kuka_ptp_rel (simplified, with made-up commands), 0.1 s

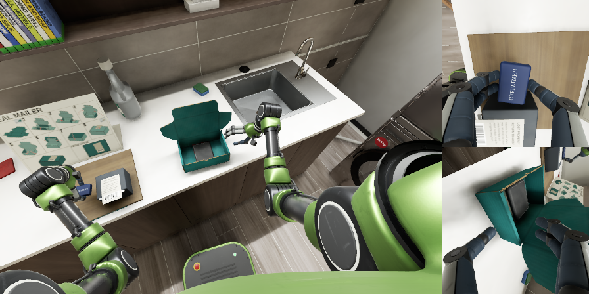R joints 15 18 87 16 -105 -85, 595 -205 1013, 21 79 -57, 15 55 82, 66, tips 0 -42 146, 12 42 147, -12 41 147. L joints 31 9 104 13 -74 150, 517 474 1002, 0 14 -99, 100 5 0, 43, tips 0 27 145, 12 -32 147, -12 -34 146. Torso joints 749. Base. Camera 102 -18 1742, 53 -14 -84, -26 -97 0

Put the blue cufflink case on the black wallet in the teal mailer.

L: PTP_REL {A1 -2.05, A2 -0.25, A3 1.85, A4 1.21, A5 -1.90, A6 -1.31}
L: GRIP(28.4)
